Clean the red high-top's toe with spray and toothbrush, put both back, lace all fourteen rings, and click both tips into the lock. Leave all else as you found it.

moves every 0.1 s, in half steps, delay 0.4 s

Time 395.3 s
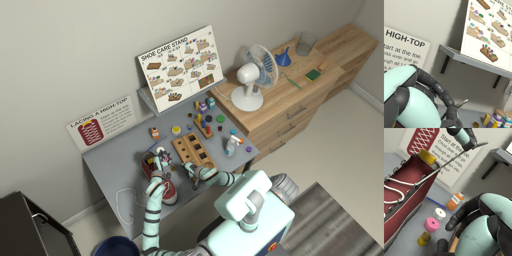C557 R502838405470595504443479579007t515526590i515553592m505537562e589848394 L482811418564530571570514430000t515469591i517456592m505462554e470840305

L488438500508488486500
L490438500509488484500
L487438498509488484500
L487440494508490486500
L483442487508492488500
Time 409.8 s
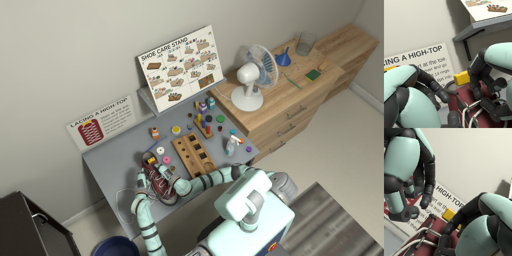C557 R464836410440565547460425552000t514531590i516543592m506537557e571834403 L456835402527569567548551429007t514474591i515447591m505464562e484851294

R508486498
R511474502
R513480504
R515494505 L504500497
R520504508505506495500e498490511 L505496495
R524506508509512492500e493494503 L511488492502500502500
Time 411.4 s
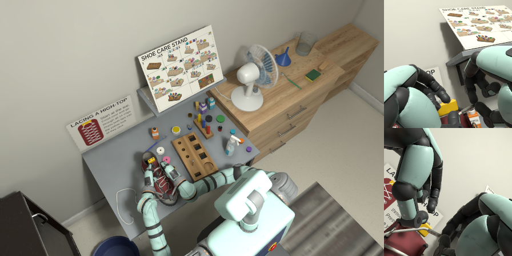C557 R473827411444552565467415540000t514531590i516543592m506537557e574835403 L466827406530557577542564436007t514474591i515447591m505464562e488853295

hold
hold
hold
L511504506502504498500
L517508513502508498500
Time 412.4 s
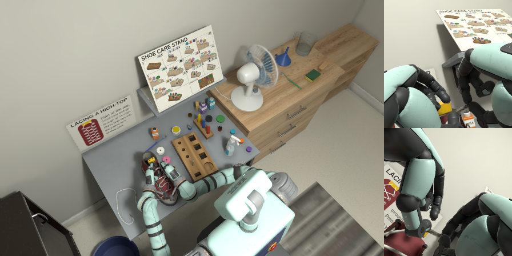C557 R473827410444552565467415540000t514531590i516543592m506537557e574835403 L468828408534555576540564435007t514474591i515447591m505464562e488852296

Lt500497499i500503500
Lt500495499i500505500
hold
Li501505500
Li501505500
Lt500498500i500505500
Lt500497501i500505500
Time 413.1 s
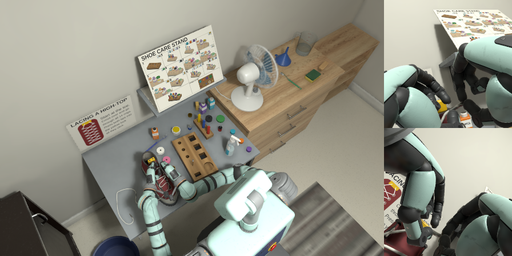C557 R473827410444552565467415540000t514531590i516543592m506537557e574835403 L469829409535555576540565435003t514472590i515449592m505464562e487852296

Lt500497500
Lt500500499i500501499
Lt501498498i501503497m500500499
Lt501497498i501504497m500500497
Lt501496498
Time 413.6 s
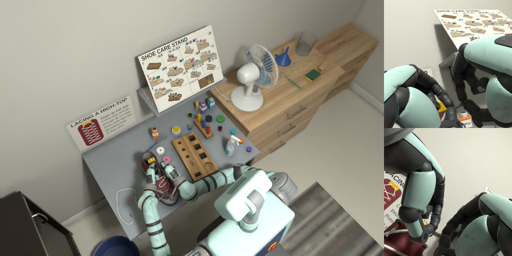C557 R473827410444552565467415540000t514531590i516543592m506537557e574835403 L469829409535555576540565435000t514469591i516456592m506464562e487852296

Lm500500497
Rt501502500i500498499 Lm500500497
Rt500501500i500499500
Rt500499500i500501500
Rt500498500 Lm500500498
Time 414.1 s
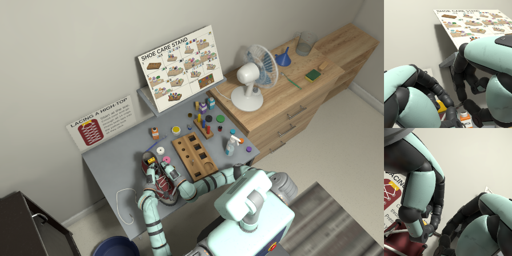C557 R473827410444552565467415540000t514531590i516543592m506537557e574835403 L469829409535555576540565435000t515469590i516456592m506464560e487852296

Rt500497500i500503500
Rt500495500i499507500m500500501
Rt500495500i499509500m500499503 Lm500499498
Rt500497500m500500504
Rt500499500m500500504
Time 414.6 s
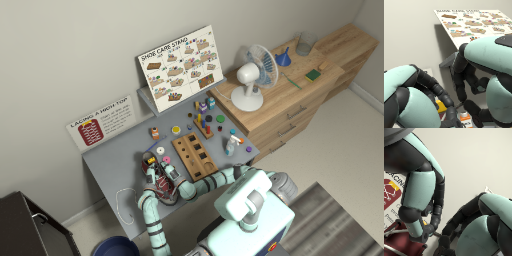C557 R473827410444552565467415540000t514530591i516544592m506537557e574835403 L469829409535555576540565435000t515469590i516456592m506463556e487852296

hold
R506502499
R522502506498500498500 L504498499500500498500
R540504515491500496500 L504494499499500494500
R550504527482498491500e537494532 L506488499496498489500
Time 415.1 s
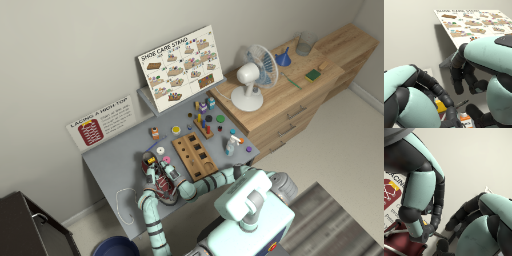C557 R473827410444552565467415540007t514526591i515553592m506536561e574835403 L469829409535555576540565435000t515469590i516456592m506462554e487852296

R553504530473498487500e539492533 L504482499493498483500e481488528
R547506513467498486500e527498515 L505474503491498477500e469482530
R541510490467498486500e516506497 L507470507491498475500e475480539
R534514477466498484500e506512489 L510466510491498473500e483480546
R533516471466498484500e499512484 L510466510490496471500e476478543
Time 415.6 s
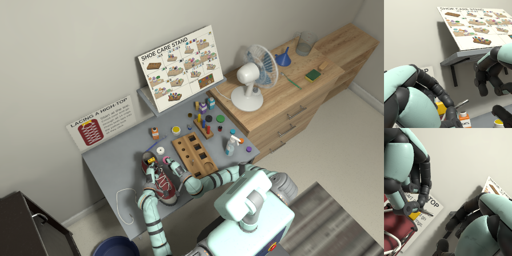C557 R481828415447561558462421548007t514526590i515553592m506536562e581836407 L469827409538554575545560434000t515469590i516456592m506462554e488852298

R533516471466498484500 L510466510490496471500e467474539
R532516473466496484500 L511466512490498471500e472472542
R532516473466496484500 L509466513490498471500
R533516473468498484500 L510464510491496473500
R533516473468498484500e492504491 L512466510491496473500e475472541
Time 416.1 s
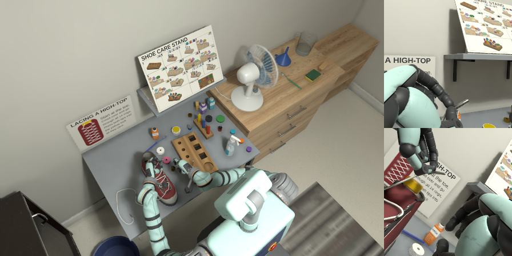C557 R492832411456584533451447569007t514526590i515553592m506536562e587841404 L471818412549549572560541431000t515469590i516456592m506462554e484849304

R532516473469498486500e495492515 L508464509492496471500e465466531
R523512481475498488500e496488521 L498460502501496471500e477474527
R516508487484498491500e496486521 L489456494509492474500
L483452487515490475500
L478446482519488474500e494492509
